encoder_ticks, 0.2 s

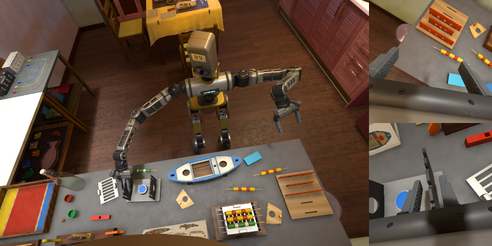R joints 55 67 -41 57 -100 50 -14, 584 -606 124, 72 -8 -69, -10 -99 1, 32. L joints 97 83 -67 127 -110 93 60, 426 378 285, 64 24 -73, 34 -94 0, 110. Torso joints 404. Base. Camera 881 -107 1226, -53 -7 -85, 10 98 -15
2668,2810,1582,2702,909,2619,1893,32,3146,2990,1285,3498,796,3106,2726,110,404,0,0,2048

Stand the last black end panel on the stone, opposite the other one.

2667,2809,1581,2700,909,2617,1892,36,3146,2989,1285,3498,796,3106,2726,110,404,0,0,2048
